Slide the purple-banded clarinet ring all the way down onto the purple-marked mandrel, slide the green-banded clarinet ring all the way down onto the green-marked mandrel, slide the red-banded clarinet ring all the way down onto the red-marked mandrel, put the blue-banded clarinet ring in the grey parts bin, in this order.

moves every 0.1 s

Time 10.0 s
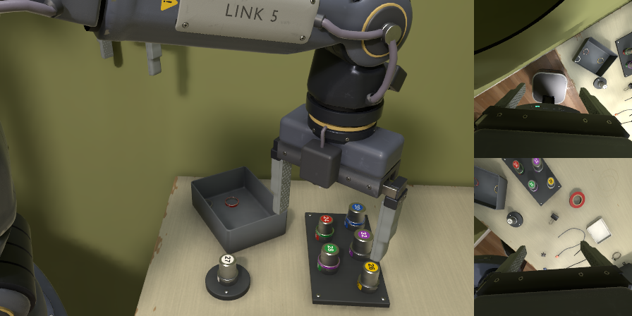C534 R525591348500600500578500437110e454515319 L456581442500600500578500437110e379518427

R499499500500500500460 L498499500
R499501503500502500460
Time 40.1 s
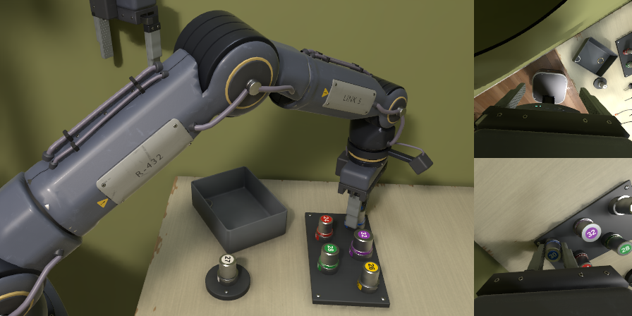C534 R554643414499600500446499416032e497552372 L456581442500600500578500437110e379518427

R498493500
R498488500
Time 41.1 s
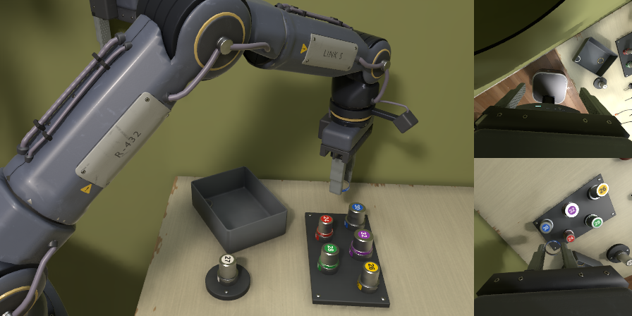C534 R545626416500600500446500416032e489540368 L456581442500600500578500437110e379518427

R450498506
R447499507
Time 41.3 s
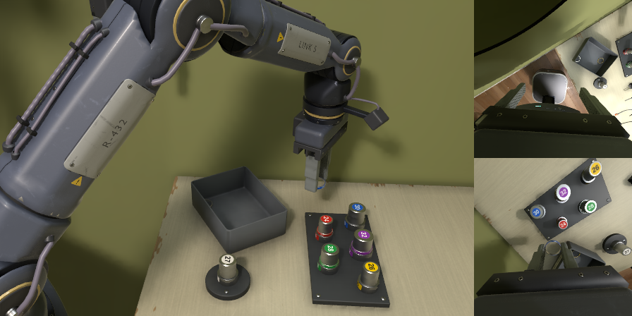C534 R532626418500600500446500416032e484534367 L456581442500600500578500437110e379518427

R447499507
R449499507
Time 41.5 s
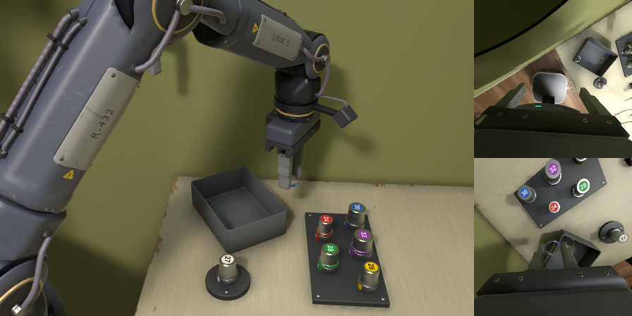C534 R524626419500600500446500416032e479530366 L456581442500600500578500437110e379518427

R449499507
R451501507
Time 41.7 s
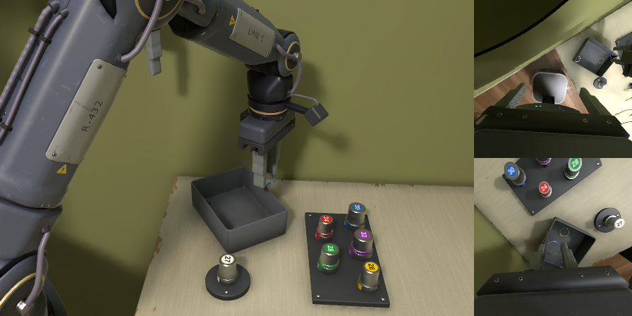C534 R511626421500600500446500416032e474527366 L456581442500600500578500437110e379518427

R461508505
R473516503e497500504
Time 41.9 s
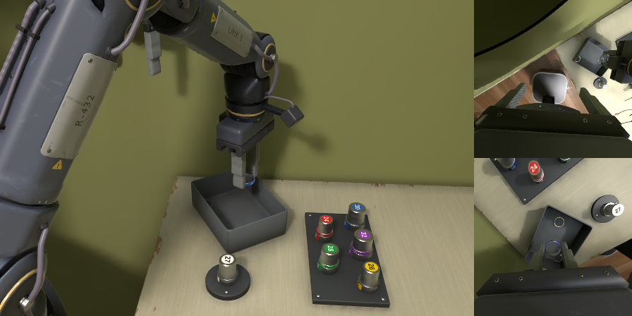C534 R505627422500600500446500416032e471525366 L456581442500600500578500437110e379518427

R485517501
R493514500
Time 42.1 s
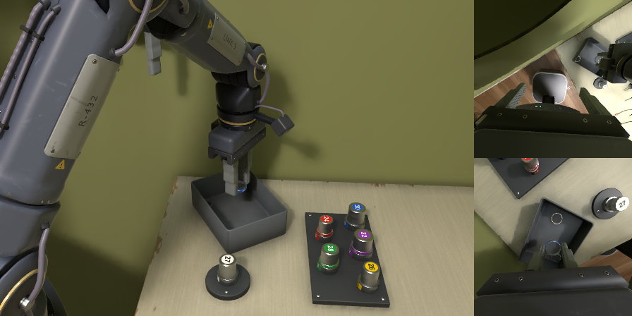C534 R501632423500600499446499416032e472526367 L456581442500600500578500437110e379518427

R498507500
hold
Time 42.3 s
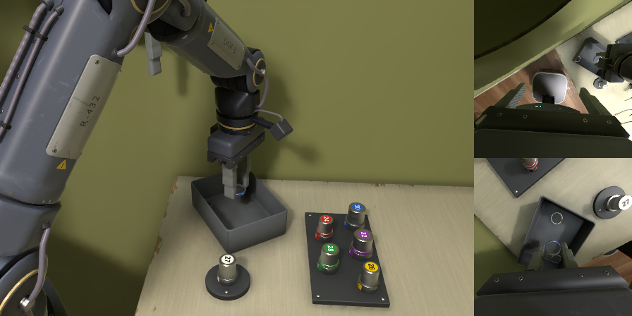C534 R501633423500600499446499416032e472526368 L456581442500600500578500437110e379518427

hold
hold
R499503500
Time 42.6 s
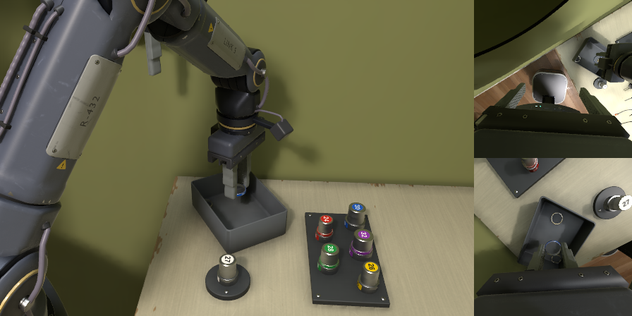C534 R501633423500600500446499416032e472526368 L456581442500600500578500437110e379518427

R499508500
R499513499
